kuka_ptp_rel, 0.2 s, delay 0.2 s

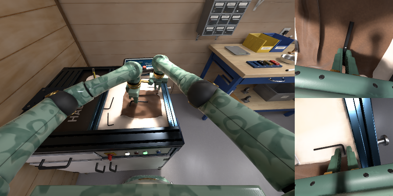R joints 79 -7 -60 23 79 -95 57, 650 -69 913, 13 0 -99, -2 -100 0, 15. L joints 73 15 -71 78 105 -119 4, 522 68 930, 0 1 -100, -100 8 0, 8. Torso joints 354. Base. Head 0 49. Camera 139 0 1387, 66 0 -75, 0 -100 0

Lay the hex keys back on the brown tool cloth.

R: PTP_REL {A1 0.04, A2 -0.09, A3 -0.01, A4 -0.18, A5 -0.02, A6 0.07, A7 -0.08}
L: PTP_REL {A1 -0.06, A2 -0.15, A3 -0.01, A4 -0.38, A5 -0.15, A6 0.16, A7 0.14}
L: GRIP(7.7)
